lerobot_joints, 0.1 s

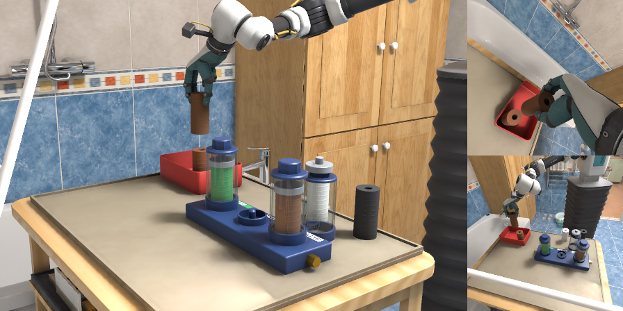R joints -5 71 93 37 -101 113, 313 -665 1033, 0 0 -100, -37 -93 0, 35, tips 16 21 124, 25 71 125, 5 70 125, -10 43 56, -22 42 51. Torso joints 447. Base. Camera 1429 112 1244, -83 -50 -25, -52 85 0
{"j1.pos": -5.2, "j2.pos": 70.9, "j3.pos": 93.2, "j4.pos": 36.7, "j5.pos": -101.0, "j6.pos": 112.6, "grip.pos": 36, "thumb_x.pos": 16.2, "thumb_y.pos": 21.0, "thumb_z.pos": 124.3, "index_x.pos": 25.2, "index_y.pos": 71.2, "index_z.pos": 125.4, "middle_x.pos": 5.4, "middle_y.pos": 70.5, "middle_z.pos": 124.9, "ring_x.pos": -10.4, "ring_y.pos": 42.8, "ring_z.pos": 56.2, "little_x.pos": -21.7, "little_y.pos": 41.6, "little_z.pos": 51.2, "t1.pos": 446.6, "forward.pos": 0.0, "left.pos": 0.0, "turn_left.pos": 0.0}

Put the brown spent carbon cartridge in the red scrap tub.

{"j1.pos": -1.2, "j2.pos": 65.3, "j3.pos": 84.4, "j4.pos": 31.4, "j5.pos": -102.1, "j6.pos": 113.4, "grip.pos": 21, "thumb_x.pos": 21.0, "thumb_y.pos": 61.9, "thumb_z.pos": 107.3, "index_x.pos": 20.2, "index_y.pos": 47.2, "index_z.pos": 117.4, "middle_x.pos": 5.4, "middle_y.pos": 51.5, "middle_z.pos": 117.9, "ring_x.pos": -10.6, "ring_y.pos": 43.1, "ring_z.pos": 56.1, "little_x.pos": -21.3, "little_y.pos": 41.6, "little_z.pos": 51.2, "t1.pos": 446.6, "forward.pos": -0.1, "left.pos": 0.1, "turn_left.pos": 0.0}
